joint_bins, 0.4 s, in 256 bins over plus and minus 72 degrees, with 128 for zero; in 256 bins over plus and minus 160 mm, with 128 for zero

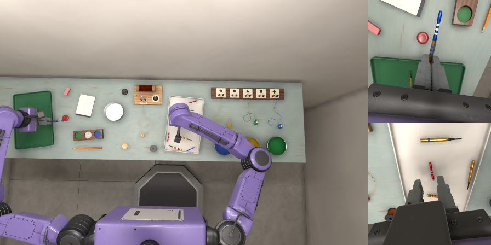R joints 68 31 105 100 -69 -118 99, 482 -80 62, 0 0 -100, 9 -100 0, 28. L joints 104 86 71 89 -49 -96 122, 468 510 108, 8 -18 -98, -100 -3 -7, 6. Torso joints 723. Base. Camera 341 -89 1169, 13 -1 -99, 2 -100 1

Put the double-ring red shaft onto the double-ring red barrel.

128 128 128 128 128 128 128 77 123 114 121 91 125 131 112 0 128 128 128 128
